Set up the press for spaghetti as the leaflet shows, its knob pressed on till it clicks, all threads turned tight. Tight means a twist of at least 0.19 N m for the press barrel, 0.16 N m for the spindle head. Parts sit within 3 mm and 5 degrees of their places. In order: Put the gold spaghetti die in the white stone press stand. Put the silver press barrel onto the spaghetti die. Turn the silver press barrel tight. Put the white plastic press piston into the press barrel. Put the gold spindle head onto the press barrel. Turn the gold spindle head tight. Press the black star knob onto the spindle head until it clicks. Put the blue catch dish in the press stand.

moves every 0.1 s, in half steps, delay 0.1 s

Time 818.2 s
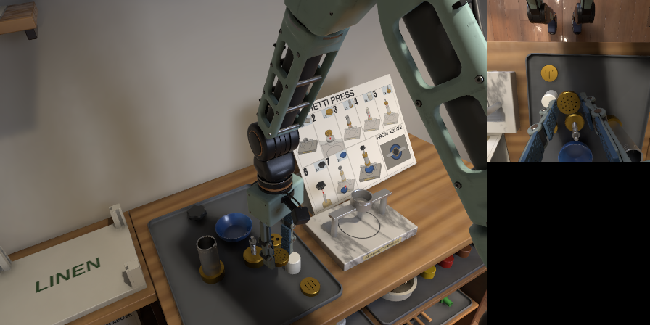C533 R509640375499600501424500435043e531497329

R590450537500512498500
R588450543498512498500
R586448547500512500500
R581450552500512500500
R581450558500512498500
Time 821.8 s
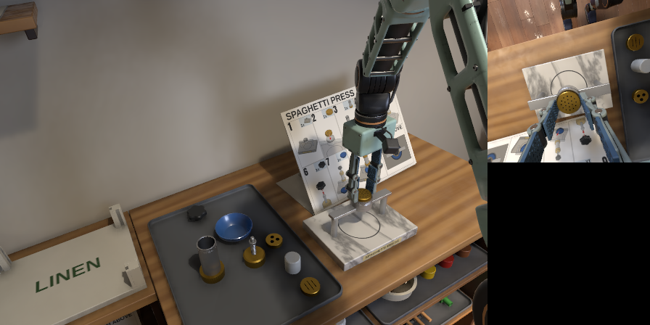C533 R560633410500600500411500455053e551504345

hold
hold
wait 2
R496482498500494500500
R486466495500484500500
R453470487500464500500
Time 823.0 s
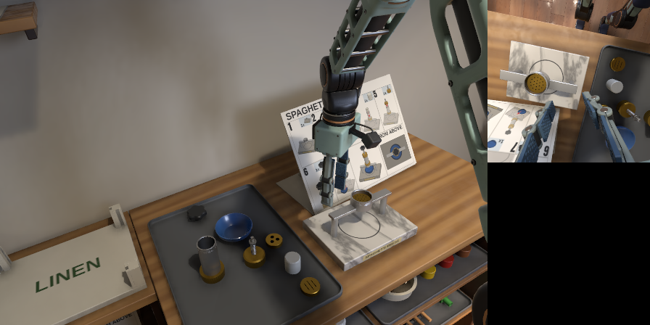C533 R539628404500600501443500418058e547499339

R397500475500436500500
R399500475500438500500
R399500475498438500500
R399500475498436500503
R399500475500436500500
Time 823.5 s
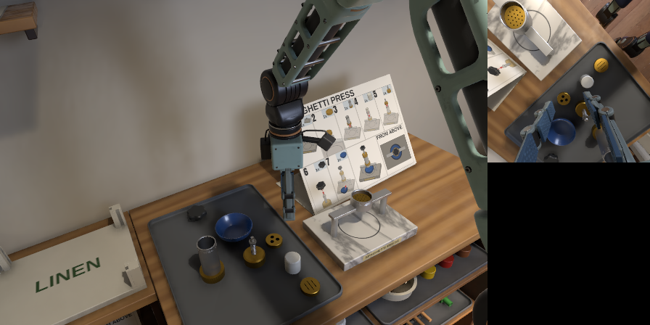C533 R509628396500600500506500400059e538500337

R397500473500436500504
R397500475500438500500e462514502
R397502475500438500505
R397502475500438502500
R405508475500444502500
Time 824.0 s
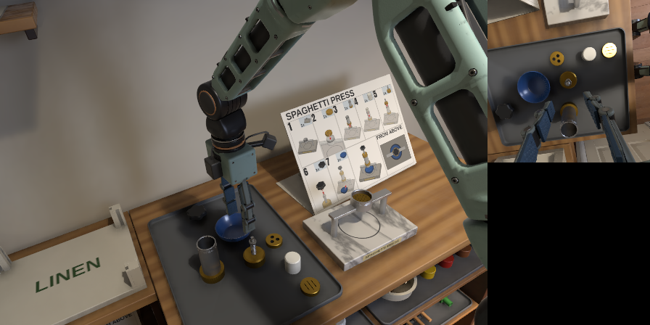C533 R484628390501600500557500418062e530503338

R427514482502468502500
R451518487
R474512493
R494506498500500500500
hold
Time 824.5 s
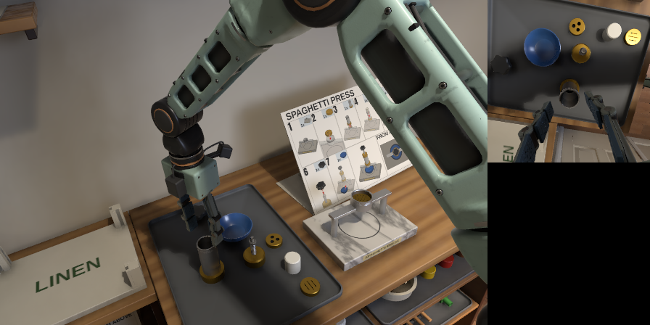C533 R467631385500600501576500435064e523509340

hold
hold
hold
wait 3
R500518500
R500538498498500500500
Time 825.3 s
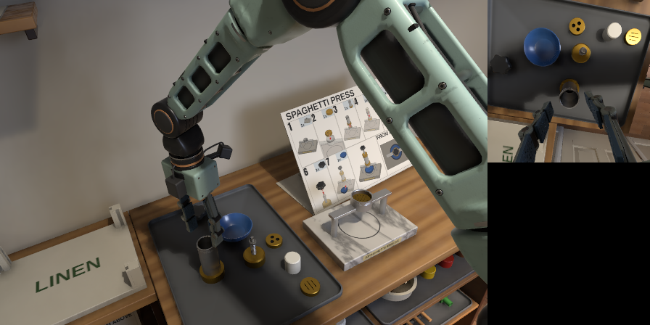C533 R467632385500600501576500435064e523509340

R500550498
R500548500
R500538500
R500526500
R500512500
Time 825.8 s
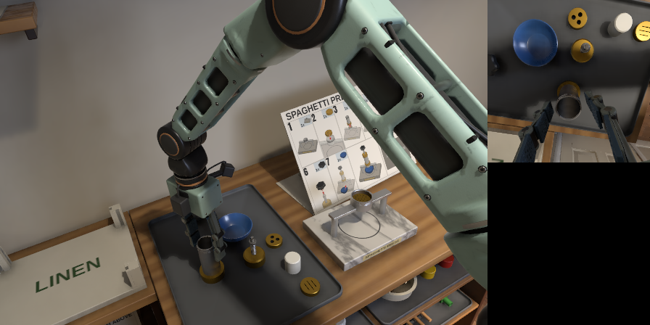C533 R467643385500600500576499435064e519515344

hold
hold
R500500500500500502470
hold
hold
hold
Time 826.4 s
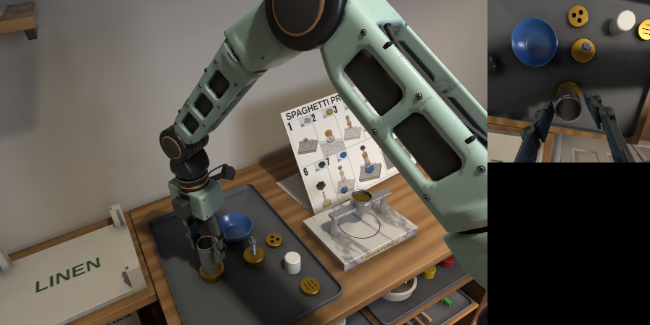C533 R467644384499600500576500435049e519515344

hold
hold
hold
hold
R500482500
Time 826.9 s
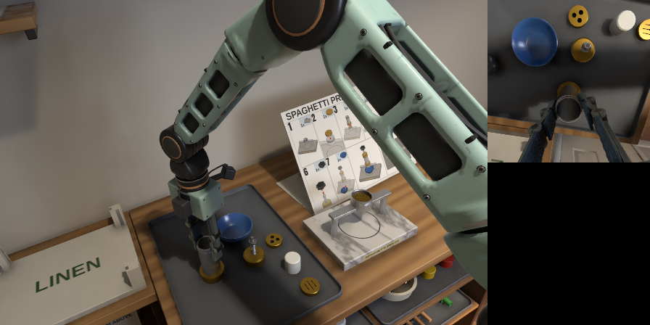C533 R467644385499600500576500435043e519515344

R500460500
R500432500
R500412500
R504398500
R512398503500498498500
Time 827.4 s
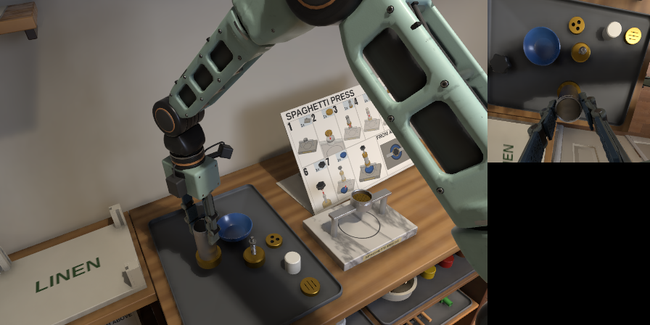C533 R467625384499600500576501436043e525506338

R536408510
R563420515
R589446523500498500500
R599472525
R603490527
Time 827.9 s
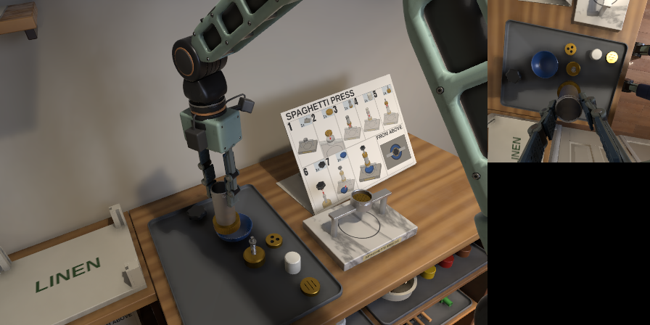C533 R485608389499600500578501437043e538496332

R607496528500498498500
R609498528
R605498528
R605498528500498498500
R607498528
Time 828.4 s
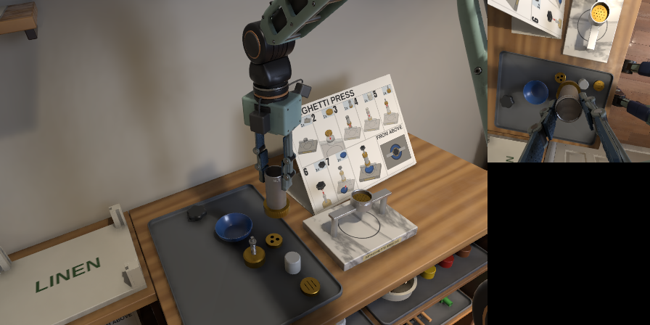C533 R510607396499600500578501438043e548493330

R607498528
R605500526500498498500
R609500526
R607498528
R603500527
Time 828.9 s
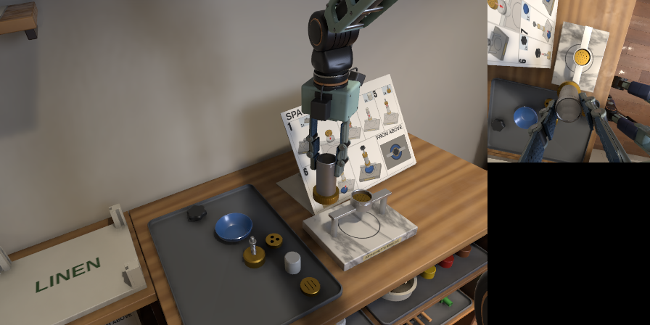C533 R539607404500600500579500439043e558492330

R601506525500498498500
R579514520
R549518513
R522512507
hold
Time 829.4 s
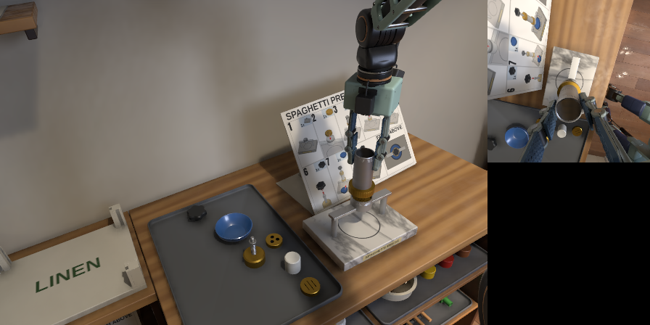C533 R560611410500600500580500440043e566495334

R500498500e492500500
hold
hold
hold
R500504500498500500500
R502508502498500502500
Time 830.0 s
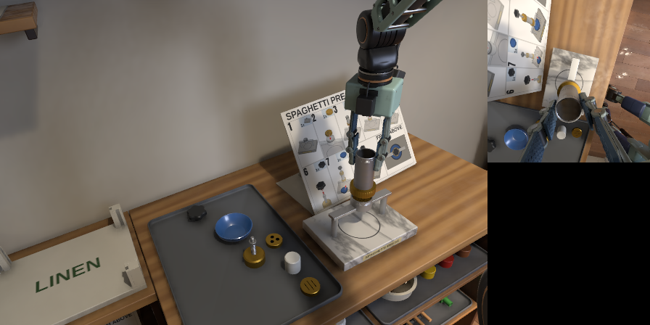C533 R560611410500600500580500440043e565495334

R502510502498500502500
R502510500498500502500
R500510500
R500510500
R500510500
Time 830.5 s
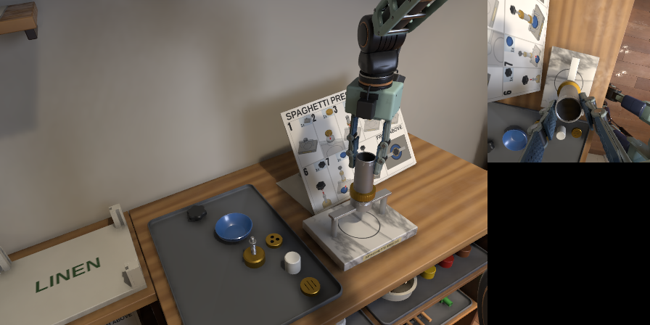C533 R560614410499600498580500440043e566497337

R500510500
R500510500
R500510500
R498508500
R500498500
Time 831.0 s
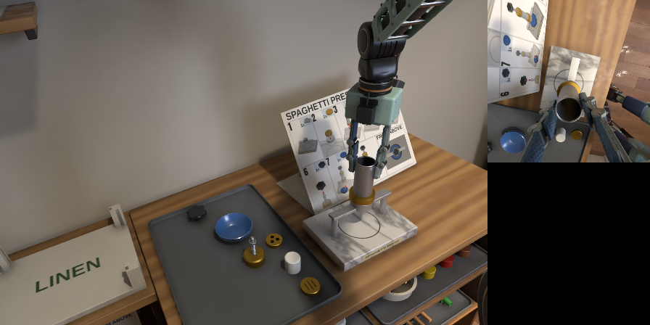C533 R560616410499600499580500440043e566497338

hold
hold
hold
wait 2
R500498500500544500500
R500498500500586500500
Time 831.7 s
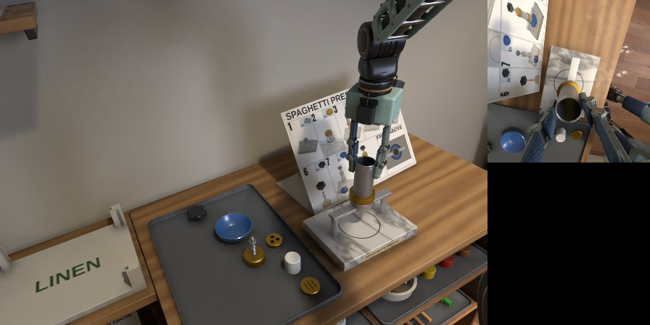C533 R560616410499600499578500437043e565497337

R500498500500602500500
R498498500498604500500
R498498500498606500500
R498500502498604500500
R498500502498602498500
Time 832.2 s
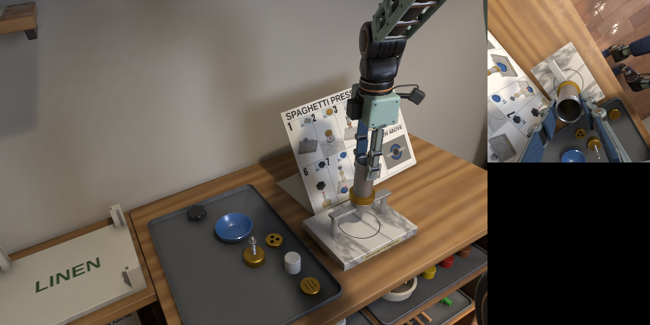C533 R560616410499600499492499400043e559497337

R498500502498602500500
R498500502498602500500
R498500502498604500500
R498500502498604500500
R498500502500602500500
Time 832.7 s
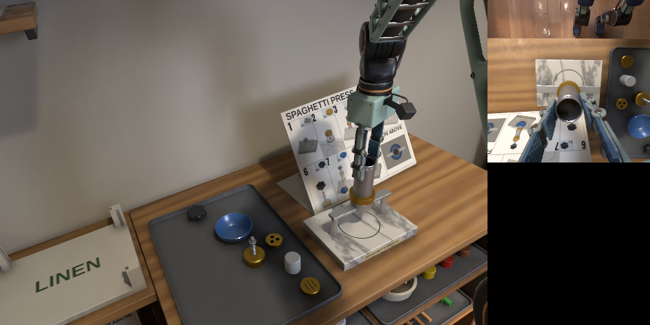C533 R560616410499600499418499442043e554497337

R498500502500602500500
R498500502500602500500e468506502
R498500502500604500500
R498500502498604500500
R498500500498606500500
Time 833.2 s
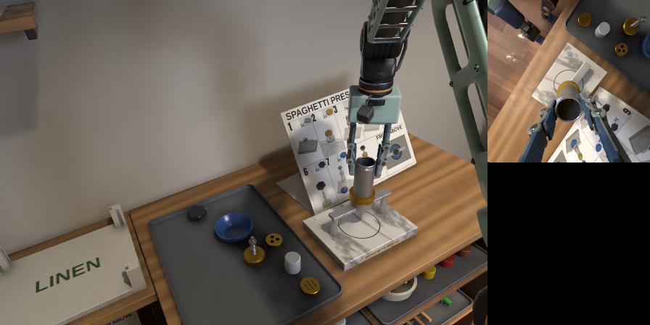C533 R560616410499600499410500543043e545499338

R498500500498604498500
R498500500498604498500
R498500500498604498500
R498500500498606498500
R498500500498602498500
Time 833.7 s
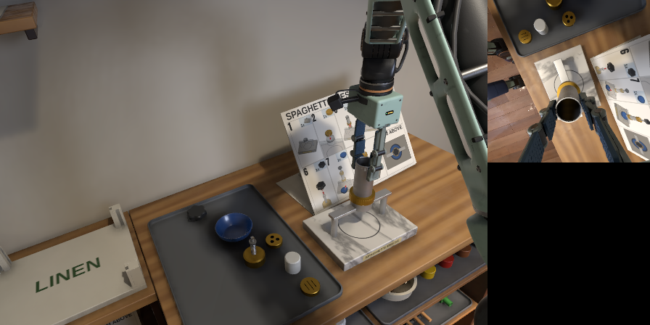C533 R560616410499600499476501597043e539501338

R498500500498602500500
R498500500498602500500e462522508
R498502500496604500500
R498502500496596500500
R498502498498562500500
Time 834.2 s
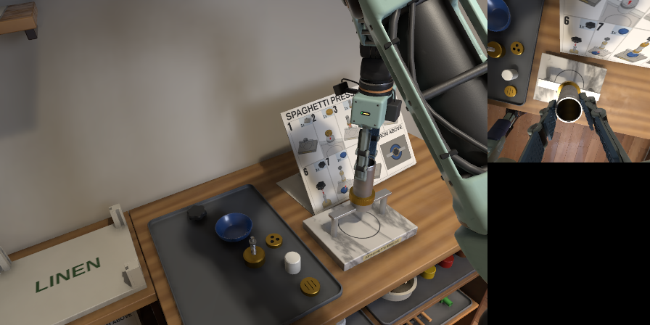C533 R560616410499600499566501575043e529505339

hold
R498502498498504500500
hold
hold
R500498500500500500500
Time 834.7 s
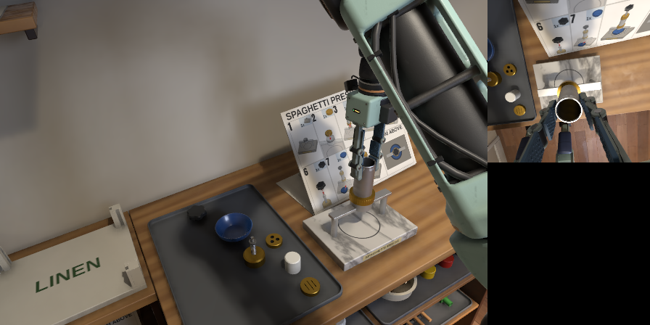C533 R560616410499600499585501553043e527507340

hold
hold
hold
R500500500500500500512
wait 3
R500500500500496500500
